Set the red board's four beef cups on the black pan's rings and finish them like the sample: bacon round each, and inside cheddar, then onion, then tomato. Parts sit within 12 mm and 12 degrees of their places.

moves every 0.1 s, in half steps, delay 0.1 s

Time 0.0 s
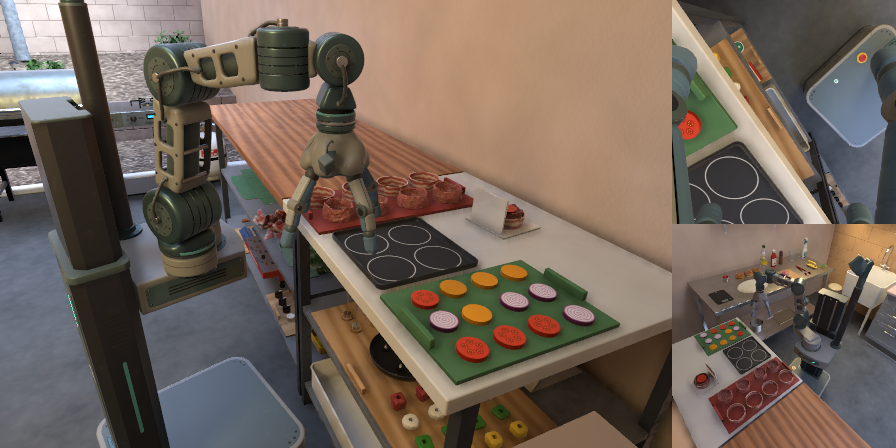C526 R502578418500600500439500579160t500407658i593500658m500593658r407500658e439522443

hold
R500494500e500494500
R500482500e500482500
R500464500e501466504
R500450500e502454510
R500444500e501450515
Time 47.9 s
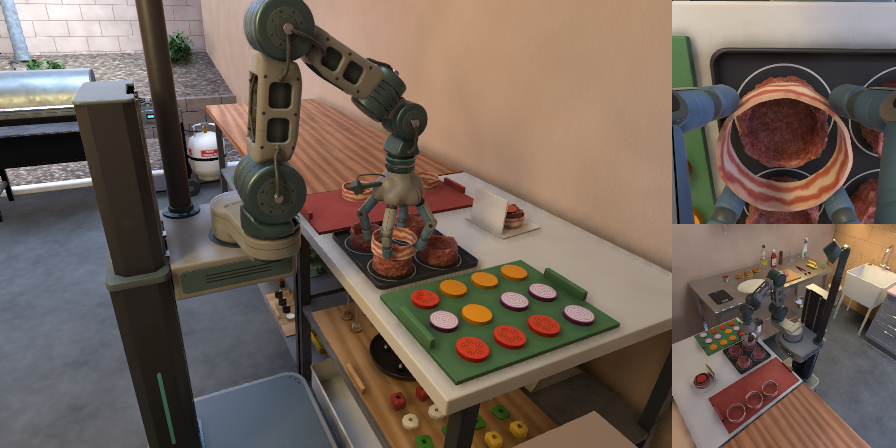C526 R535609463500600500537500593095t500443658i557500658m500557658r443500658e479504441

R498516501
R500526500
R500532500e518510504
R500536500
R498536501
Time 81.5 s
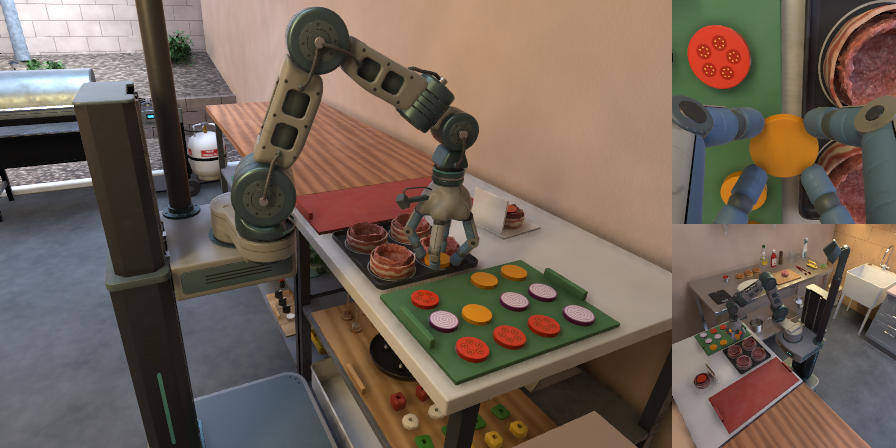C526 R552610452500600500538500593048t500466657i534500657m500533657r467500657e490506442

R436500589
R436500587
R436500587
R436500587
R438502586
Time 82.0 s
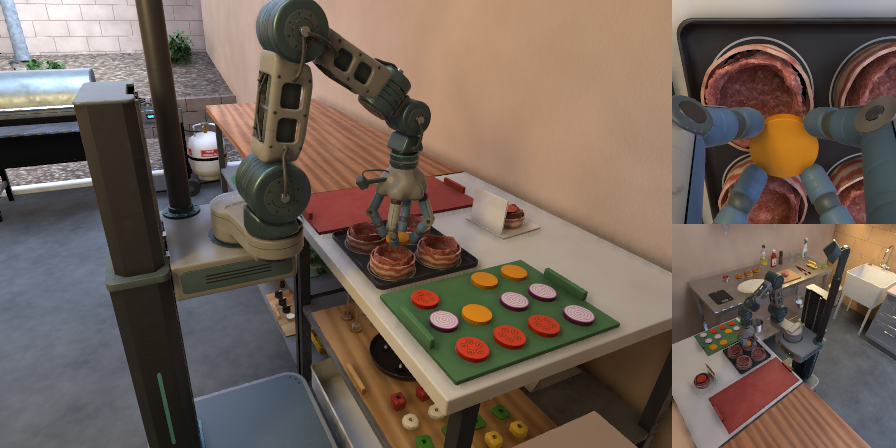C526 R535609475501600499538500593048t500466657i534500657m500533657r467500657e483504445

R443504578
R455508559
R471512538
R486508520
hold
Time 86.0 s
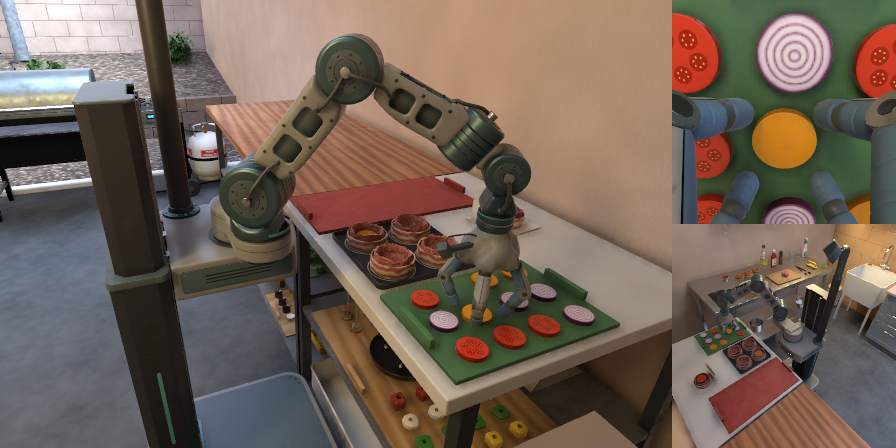C526 R569620417500600500538500593066t500457657i542500657m500542657r458500657e509518428

R500508500t500500501i501500500m500501500r500500501
Rr499500501
Rt500501500
hold
Rt500507500i495500500m500494500r506500500
Rt500512500i489500500m500489500r512500500
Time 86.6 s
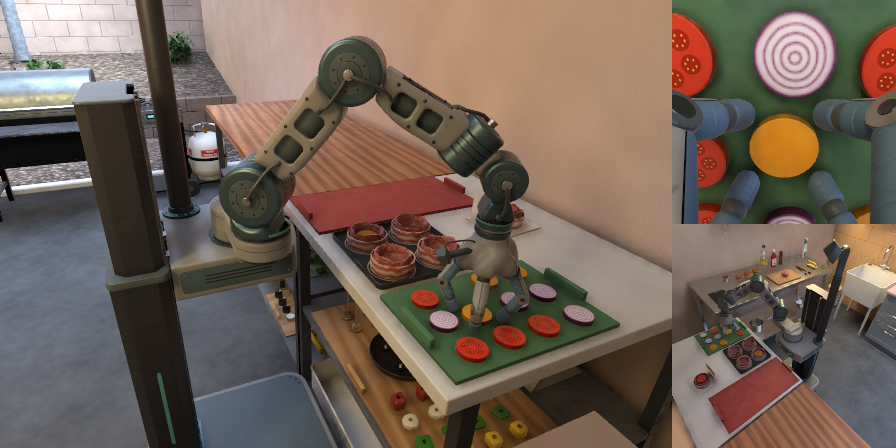C526 R569621417500600500538500593064t500459657i542500657m500542657r458500658e509518428

Rt500512500m500489500r512500500
Rt500502500i498500500m500498500r503500500
Rt500504498i495500498m500494498r506500498
Ri494500498m500493497
Rt500505498i493500498m500492498r507500498
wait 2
R498486501t500506498i491500497m500491497r508500497
R497468503m500490497r509500497
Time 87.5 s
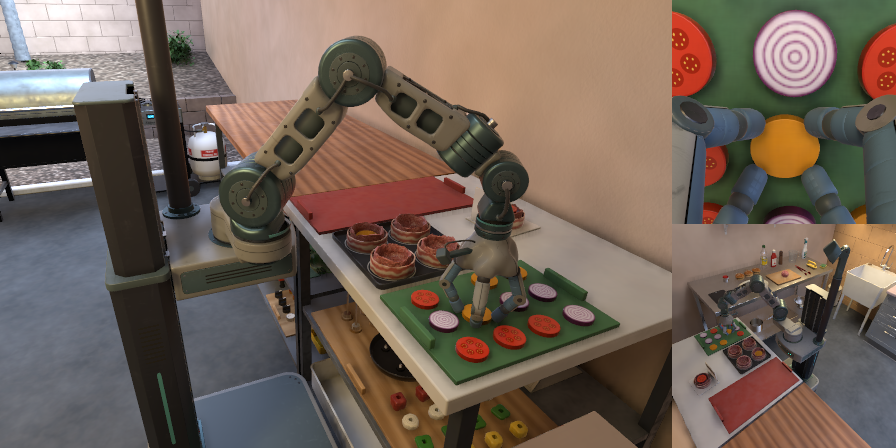C526 R569621417500600500538500593048t500467657i534500657m500534657r467500657e508518429

R486450520
R469442543
R452456566
R442478581
R436494589
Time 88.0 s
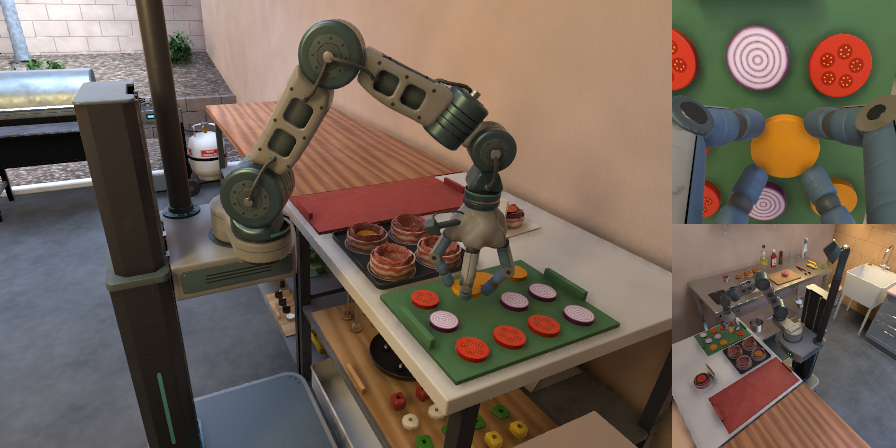C526 R561610427500600500538500593047t500468657i534500657m500533657r467500657e496510434

R435500591
R435500591
R435500590
R438502586
R442504581
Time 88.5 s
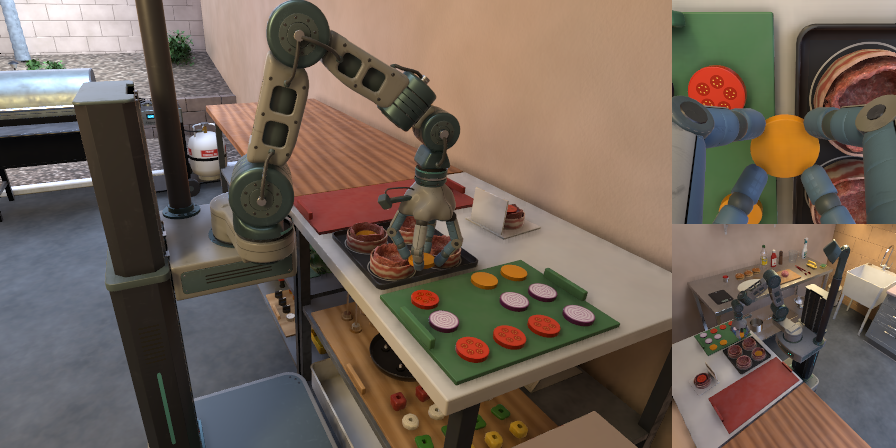C526 R544610451501600499538500593047t500468657i534500657m500533657r467500657e483505440

R454508561
R468510541
R486508520
R496504508
hold
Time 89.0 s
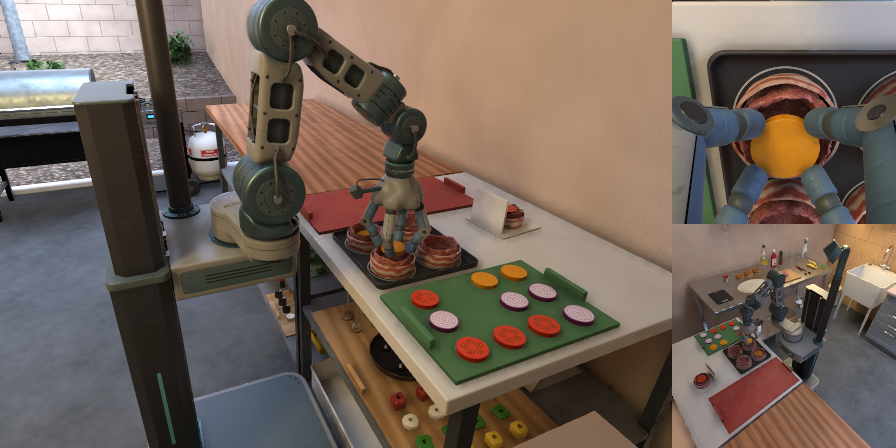C526 R535612463500600500538500593047t500468657i534500657m500533657r467500657e481504441

hold
Rt500504499i493500498m501492497r507500498
R502502499t500501499i498500499m500497499r502500499
Rt500499500i501500500m500501500r499500500
Rt500497500i503500500m500503500r497500500
R500494500t500495500i505500500m500505500r495500500
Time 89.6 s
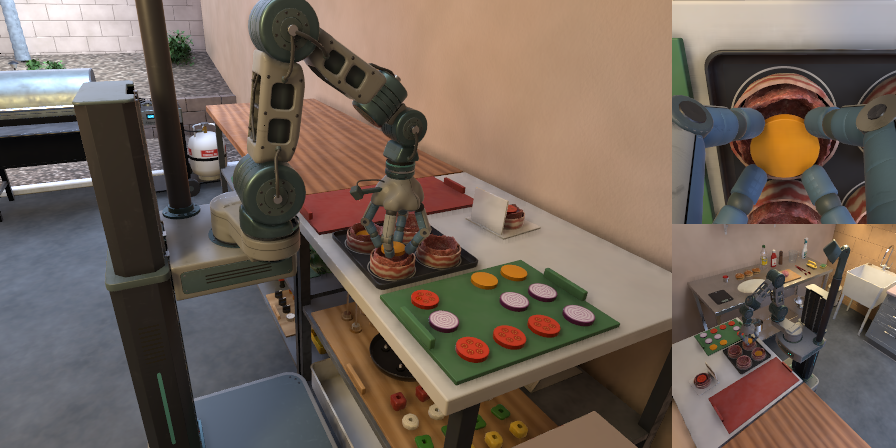C526 R535612463500600500538500593050t500466657i535500657m500535657r466500657e481504442

R502486499t500488500i511500500m500511500r488500500
R523486492t500490500i509500500m500509500r490500500
R547490483
R571496474e548514504
R587498469t500500501i501500501
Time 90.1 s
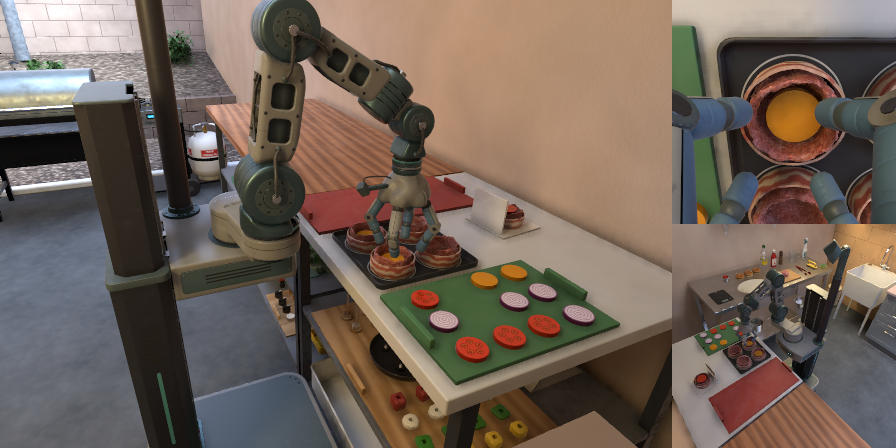C526 R542609460500600500538500593072t500454657i545500657m500545657r455500657e486505442

R593500462
R598502465
R598502465
R595502463
R590512467
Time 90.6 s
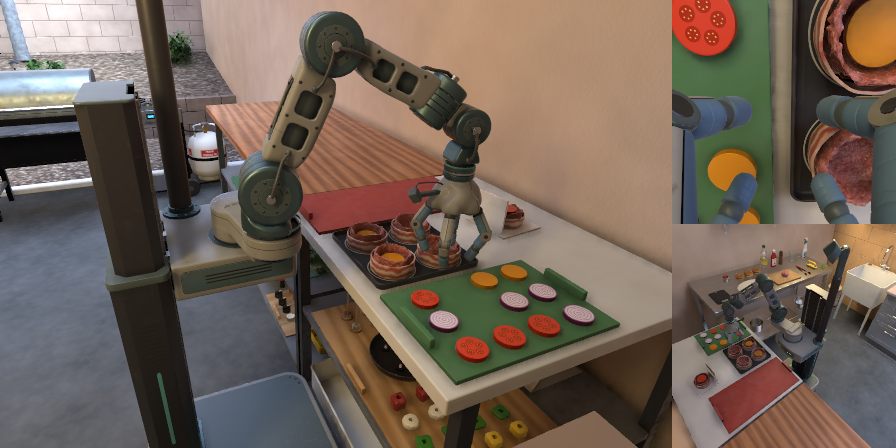C526 R567609451499600500538500593072t500455658i546500658m500545657r455500657e506512443

R579524471
R551532482
R526534490
R509522497
hold
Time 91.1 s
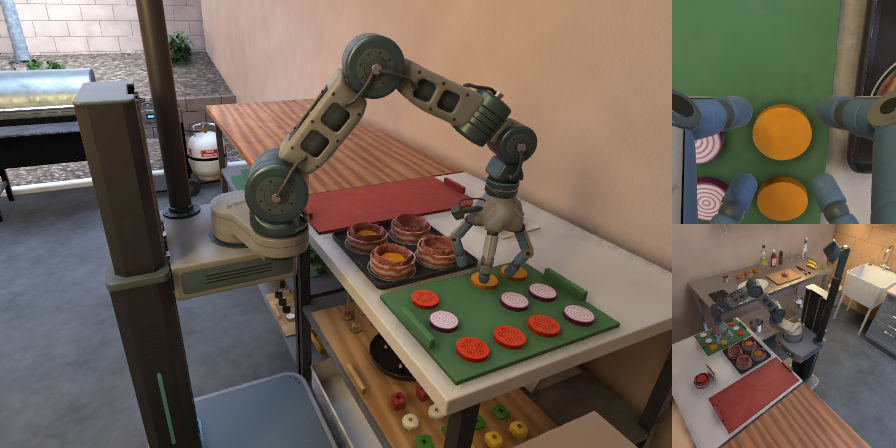C526 R581616446499600500538500593072t500455658i546500658m500545657r455500657e518518443

hold
hold
R498514501t500503499i496500499m500497499r503500499
R498528501t500506499i491500498m500492499r508500499
R500528500t500502500i497500500m500498500r502500500
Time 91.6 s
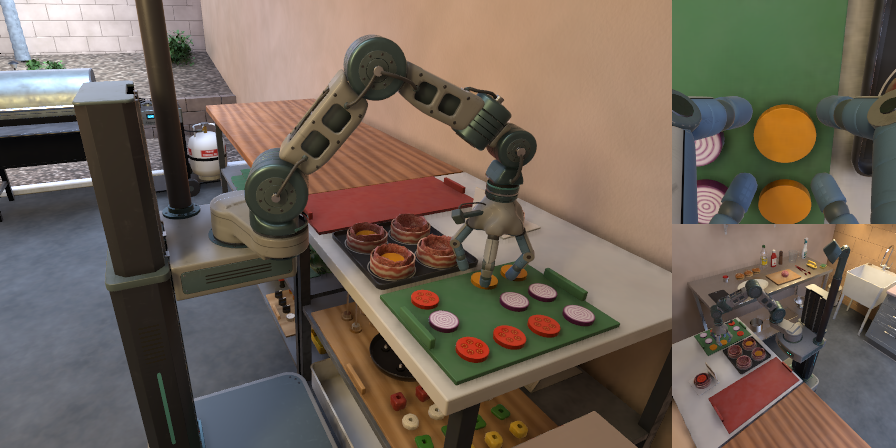C526 R581618446500600500538500593069t500456657i544500657m500544657r456500657e519519443

R500518500t500504499i494500499m500494499r506500499
Rt500499501i502500501m500502501r498500501
hold
Rt500498501i503500501
Rt500497500i503500500
Rt500506500i495500500m500495500r506500500
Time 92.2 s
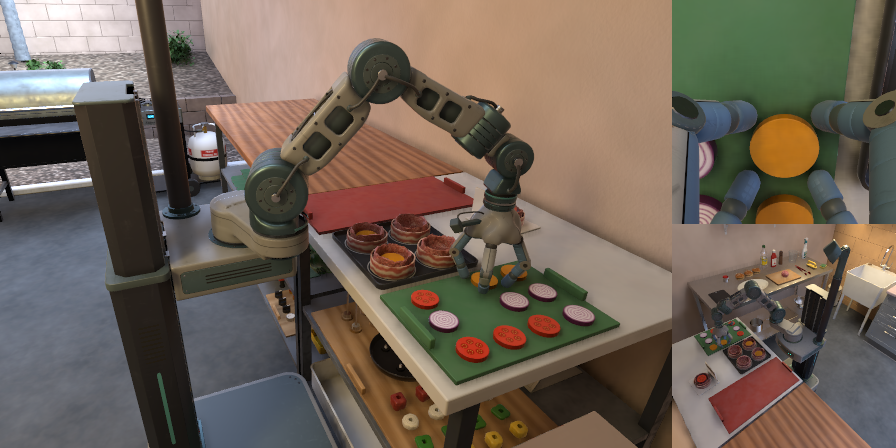C526 R581621446500600500538500593064t500458657i542500657m500541657r458500657e519520443

Rt500512500i488500500m500488500r512500500
hold
Rt500503499i496500499m500496499r504500499
Rt500503498i494500497m500493497r506500497
hold
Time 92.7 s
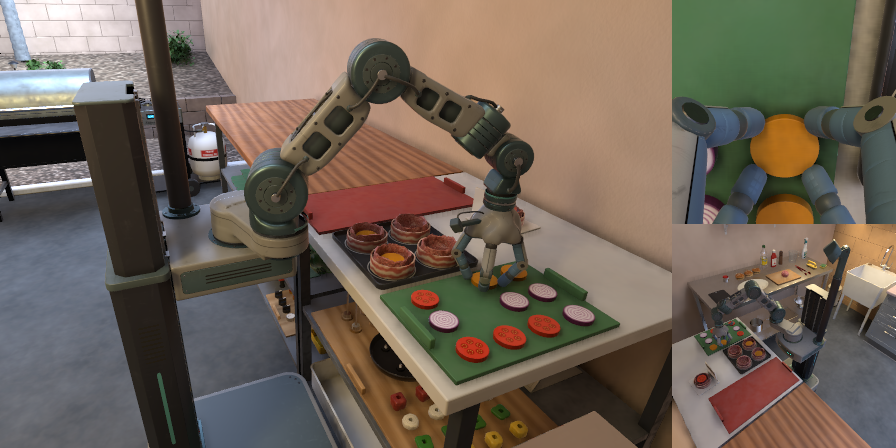C526 R581621446500600500538500593049t500466657i534500657m500534657r466500657e519520443

Ri494500498r505500498
hold
R500502500
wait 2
R500488500t500505499i492500498m500492498r507500498
R497470503r508500498
R490450520m500491498
R479442542t500505498m500491497
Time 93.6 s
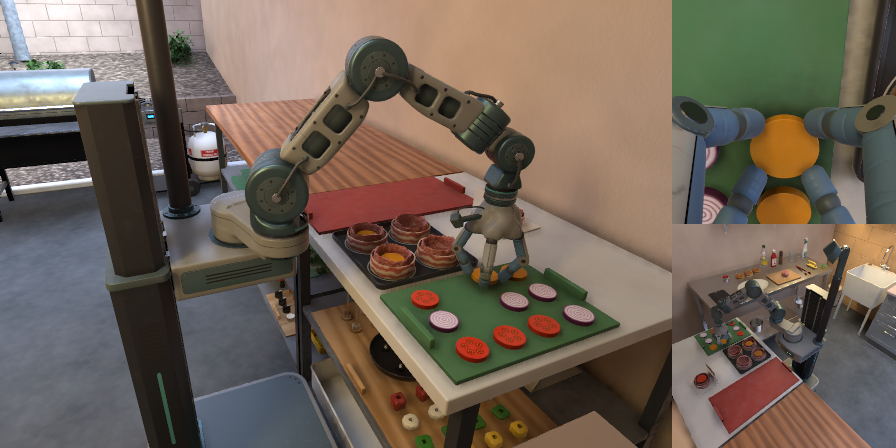C526 R581616447500600500538500593048t500467657i534500657m500534657r467500657e517517443

R467456567
R458478583e465482526
R453494594
R451498594
R454500595
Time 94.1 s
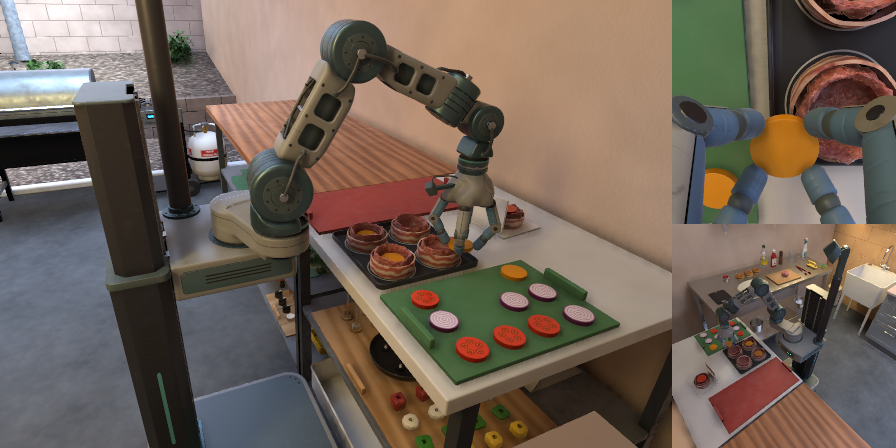C526 R569610469500600500538500593047t500467657i534500657m500533657r467500657e508512451

R451500594
R450500592
R453500594
R454502591
R458504583
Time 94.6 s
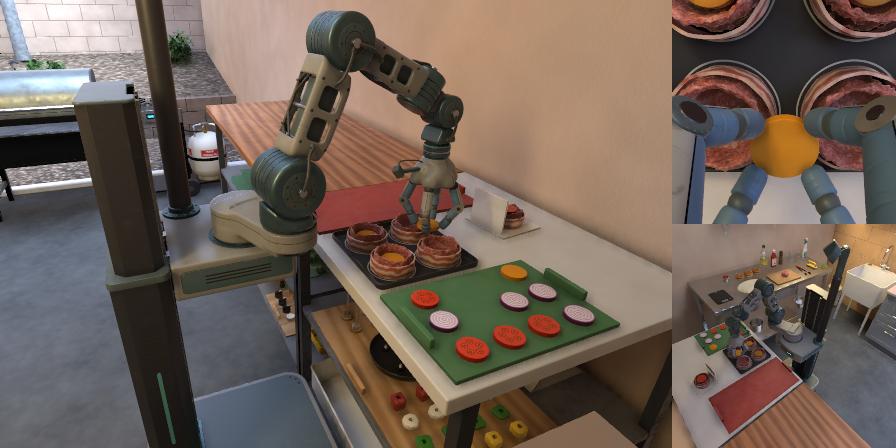C526 R557610493500600499538500593047t500467657i534500657m500533657r467500657e504509460

R467508563
R479510542
R490508519
hold
R500500500
